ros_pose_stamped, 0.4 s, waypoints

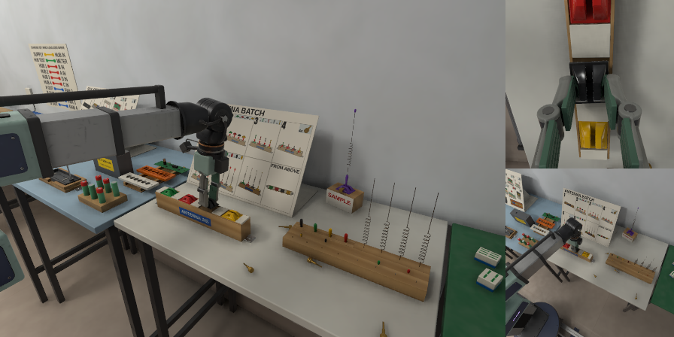R 175 629 82, -9 -8 -99, -1 100 -8, 27. Base. Camera 665 128 476, -52 75 -41, 83 56 -2
pose: {position: {x: 0.1747, y: 0.6295, z: 0.0823}, orientation: {x: 0.003, y: -0.998, z: 0.039, w: 0.047}}
gripper: {position: 0.0269}
base: {forward: 0.0000, left: 0.0000, turn_left: 0.000}

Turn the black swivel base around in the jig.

pose: {position: {x: 0.1739, y: 0.6301, z: 0.0773}, orientation: {x: 0.003, y: -0.998, z: 0.038, w: 0.047}}
gripper: {position: 0.0212}
base: {forward: -0.0002, left: 0.0000, turn_left: 0.000}
